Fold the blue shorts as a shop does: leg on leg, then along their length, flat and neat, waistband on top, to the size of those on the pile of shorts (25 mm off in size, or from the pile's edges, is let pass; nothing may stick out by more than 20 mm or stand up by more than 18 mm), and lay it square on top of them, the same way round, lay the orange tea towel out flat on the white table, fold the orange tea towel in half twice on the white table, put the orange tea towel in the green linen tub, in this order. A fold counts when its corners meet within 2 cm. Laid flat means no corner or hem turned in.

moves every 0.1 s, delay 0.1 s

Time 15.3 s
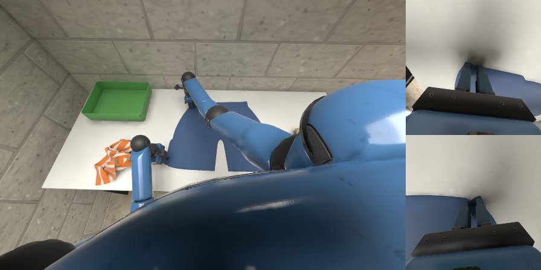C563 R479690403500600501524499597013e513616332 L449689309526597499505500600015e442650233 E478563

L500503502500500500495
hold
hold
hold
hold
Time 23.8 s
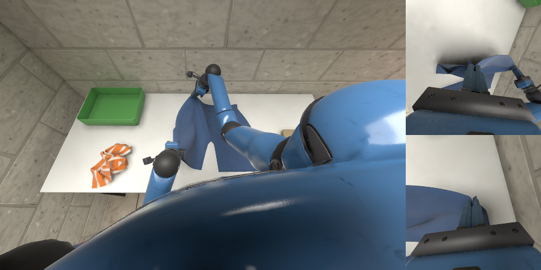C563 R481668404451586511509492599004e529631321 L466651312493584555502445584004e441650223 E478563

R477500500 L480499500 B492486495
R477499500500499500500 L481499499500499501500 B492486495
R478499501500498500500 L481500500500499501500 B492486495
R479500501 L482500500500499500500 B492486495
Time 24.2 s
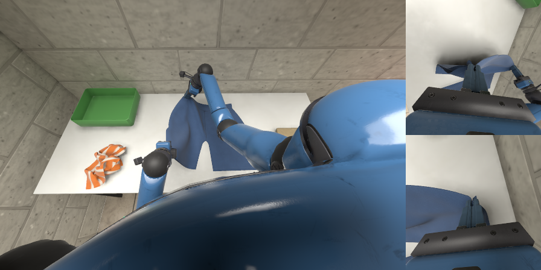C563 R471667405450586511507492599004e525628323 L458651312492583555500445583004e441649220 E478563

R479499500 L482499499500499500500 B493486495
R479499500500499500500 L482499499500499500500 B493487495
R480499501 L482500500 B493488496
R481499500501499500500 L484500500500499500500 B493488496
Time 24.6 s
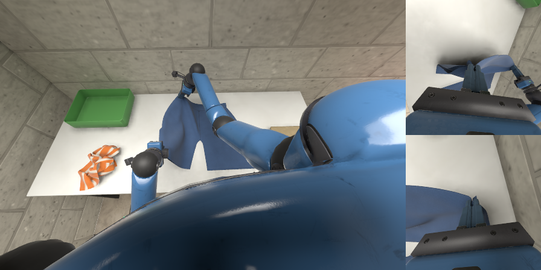C563 R461668405450586510506492600004e520625325 L449651312491583555499445584004e441649217 E478563

R482499499501499500500 L485499499 B494489496
R484499500 L486499499500499501500 B494490496
R486499500 L488500500 B495491497
R488499500500499500500 L490500500501499500500 B496492498
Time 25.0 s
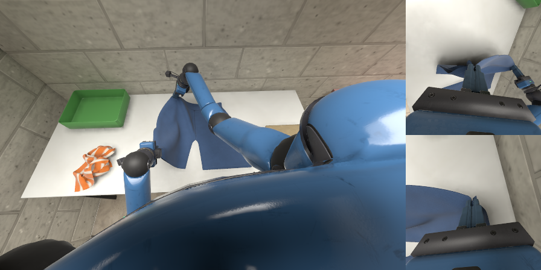C563 R453667405450586509504492600004e516622327 L443651312490583554498445584004e442649216 E478563

R490499500 L491500499 B497494498
R492500500 L492499499500499500500 B497495498
R494500500 L495499500 B498496498
R496499500 L497499500 B499497499
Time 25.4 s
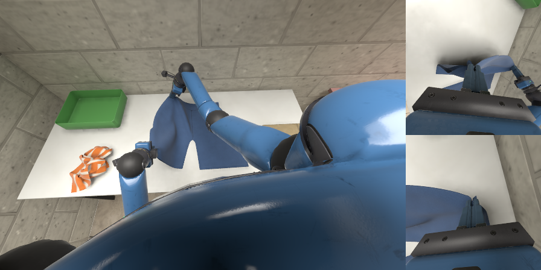C563 R449667405450586509503492600004e513620328 L439651312490583554497445583004e443649215 E478563

hold
hold
hold
hold
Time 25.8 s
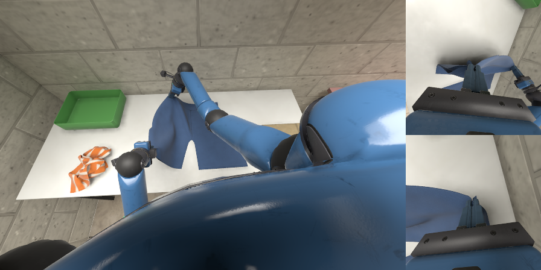C563 R448667405450586509503492600004e513619328 L438651312489583554497445584004e443649215 E478563

hold
hold
hold
hold
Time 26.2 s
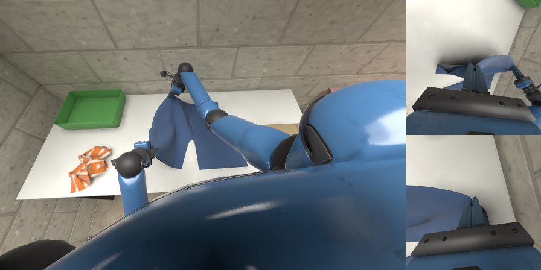C563 R448667405450586509503492600004e513619328 L438651312490583554497445583004e443649216 E478563

hold
hold
R502498500500499504500 L505497499501498503500
R505496501500498509500 L510494499501496507500
R509495501500497513500 L514492500500494510500
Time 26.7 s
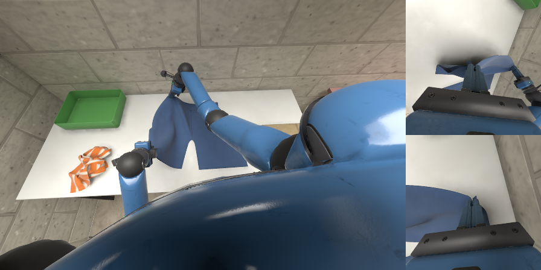C563 R448667405448585508503492600004e514620328 L439650312487583555497445583004e443649215 E478563

R510494501500497515500 L517490500501492511500
R510494502500497517500 L518490500501492511500
R510493502501496517500 L518490499501492511500
R510494501501496515500 L517490499501492511500
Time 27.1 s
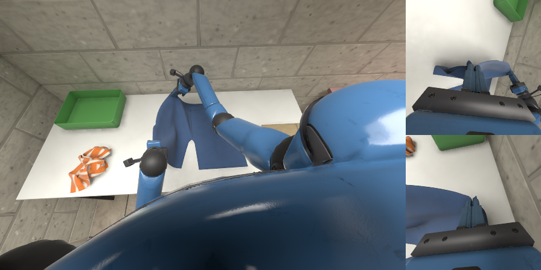C563 R452665406431572506500492600004e521623327 L446647312468578553497443582004e441650222 E478563

R509493501500497513500 L515491499501493510500
R507495501500498511500 L511493499501495508500
R505497501500498508500 L508494499500496506500
R502498500500499504500 L505496499
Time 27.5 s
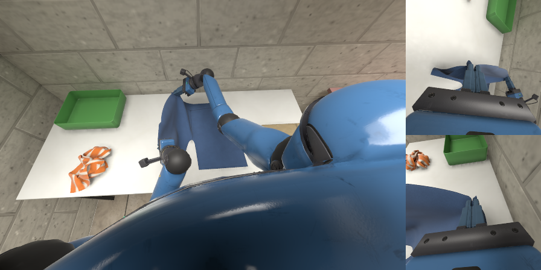C563 R456662406417556503497491600004e526625328 L452643311451571550498441581004e445650230 E478563

hold
hold
hold
hold
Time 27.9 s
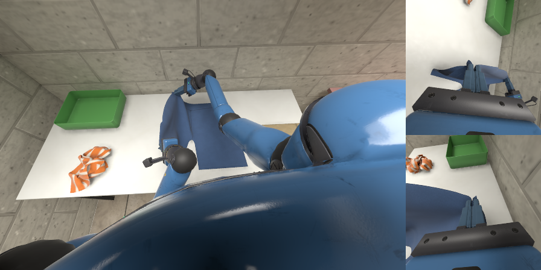C563 R457662406415553502497491600004e527624328 L454642311449570549498442581004e446650231 E478563

hold
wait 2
B500499500
B498495500
B495486500
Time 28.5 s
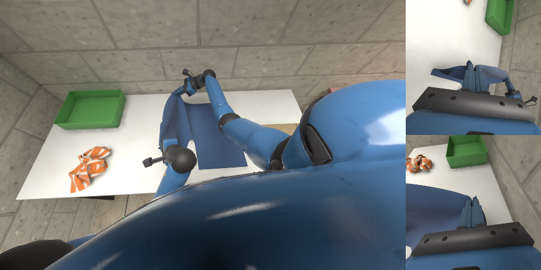C563 R457662406415553502497491600004e527624328 L454642311449570549498442581004e447650231 E478563

R502499500500500501500 B491476500
B489468500
B487462500
B485458499
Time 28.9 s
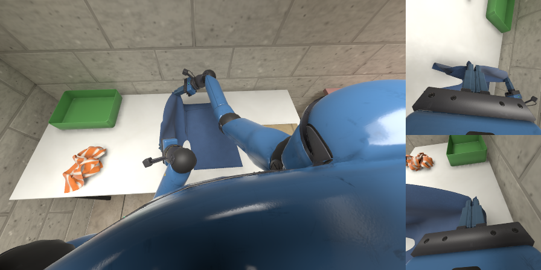C563 R457662406415553502497492600004e528624328 L454642311449571549497442581004e448650232 E478563

B485458499
B486461500
L498500499501500500500 B488466501
B490472500
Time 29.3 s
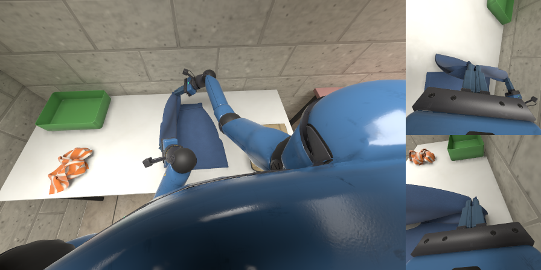C563 R456662406415552502497492600004e526624328 L453642311449570549498442581004e446650231 E478563

B493481500
L498500500 B497491500
hold
hold
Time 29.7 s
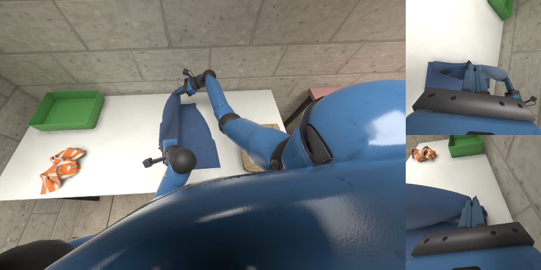C563 R456662406415552502497492600004e525624328 L453642311448570550498441581004e445650231 E478563

hold
hold
hold
hold
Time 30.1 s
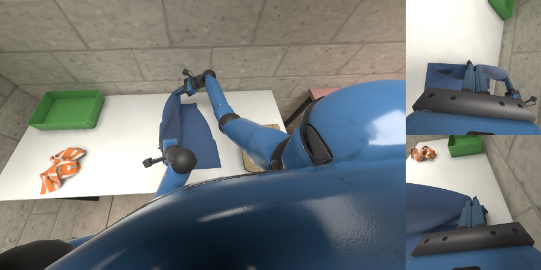C563 R457662406415553502497492600004e528624328 L454642311449570550498441581004e447650231 E478563

hold
hold
hold
hold
